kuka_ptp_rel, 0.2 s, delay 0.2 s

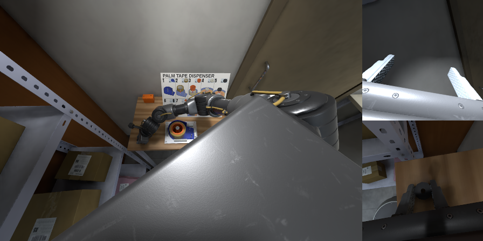R joints 43 18 -78 85 -37 -34 -119, 491 16 20, 28 48 -83, 86 -51 0, 31. L joints 148 -10 -73 51 -39 8 93, 426 -267 1018, 45 -89 -2, -72 -35 -60, 110. Torso joints 920. Base. Head -36 60. Camera 104 -39 749, 41 -29 -87, -59 -81 0

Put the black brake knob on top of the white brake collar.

R: PTP_REL {A1 0.72, A2 1.33, A3 1.00, A4 3.89, A5 -2.77, A6 -1.86, A7 3.24}
R: GRIP(0.0)
L: PTP_REL {A1 0.04, A2 0.01, A3 0.02, A4 0.06, A5 -0.02, A6 -0.05, A7 0.04}
